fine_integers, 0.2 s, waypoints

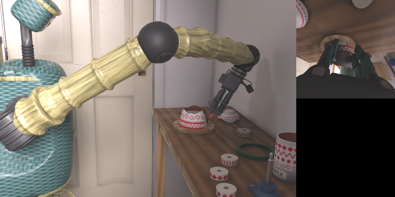R 765 19 94, -45 2 -89, -36 -92 16, 46. Camera 458 -1226 459, 3 97 -25, 100 -3 0
76542,1900,9381,29276,-5994,-7010,4605

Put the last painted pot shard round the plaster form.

76936,2443,8754,28783,-6772,-6840,3775
